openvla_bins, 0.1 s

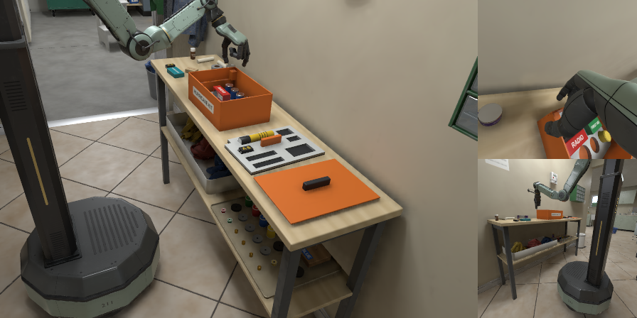R -15 -422 1595, -5 80 59, 94 23 -24, 39, tips 20 16 149, 20 96 150, 8 52 89, -13 48 80. Base. Camera 1471, 6 -83 -55

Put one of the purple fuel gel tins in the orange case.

127 121 146 126 124 126 87 128 128 128 128 128 128 128 128 128 128 128 128 128 128 128
